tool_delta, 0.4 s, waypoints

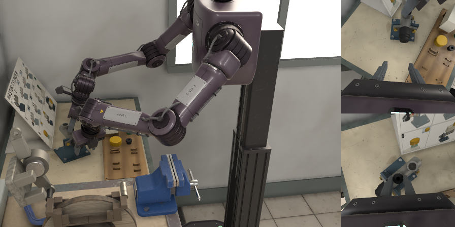R -384 949 1539, -34 94 1, 1 -1 100, 26. L -301 949 1384, -27 88 39, 82 0 57, 56. Base. Camera 1880, 1 49 87, 100 -2 0

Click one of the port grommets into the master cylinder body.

R501499498501499501474 L500499500500499499500 B501500500
